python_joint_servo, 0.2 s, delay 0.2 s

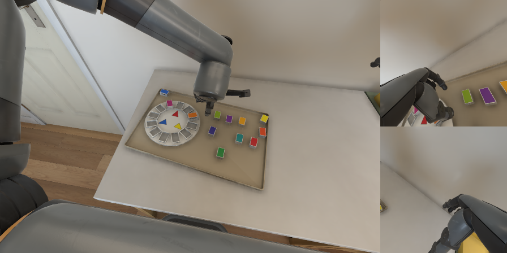R joints 2 88 21 118 81 -78 28, 518 -418 1026, 0 0 -100, 100 0 0, 96, tips 17 -13 122, 29 106 123, 6 107 125, -18 107 121. L joints 120 41 -116 106 -104 59 -72, 518 20 843, 1 0 -100, -97 -24 -1, 27, tips 17 -17 124, 26 -76 125, 6 -44 74, -13 -40 66. Torso joints 532. Camera 121 12 1276, 57 10 -82, 17 -99 0
right.servo_j([0.030, 1.537, 0.366, 2.058, 1.420, -1.367, 0.495])
right.gripper.move(0.096)
right.move_thumb(0.017, -0.013, 0.122)
right.move_index(0.029, 0.106, 0.123)
right.move_middle(0.006, 0.107, 0.125)
right.move_ring(-0.018, 0.107, 0.121)
left.servo_j([2.098, 0.718, -2.026, 1.851, -1.819, 1.029, -1.259])
left.gripper.move(0.027)
left.move_thumb(0.017, -0.017, 0.124)
left.move_index(0.026, -0.076, 0.125)
left.move_middle(0.006, -0.044, 0.074)
left.move_ring(-0.013, -0.040, 0.066)
torso.move(0.532)

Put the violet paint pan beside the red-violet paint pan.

right.servo_j([0.032, 1.538, 0.365, 2.058, 1.421, -1.366, 0.496])
left.servo_j([2.060, 0.535, -1.939, 1.737, -1.829, 1.003, -1.314])
left.move_thumb(0.017, -0.016, 0.124)
left.move_middle(0.006, -0.044, 0.075)
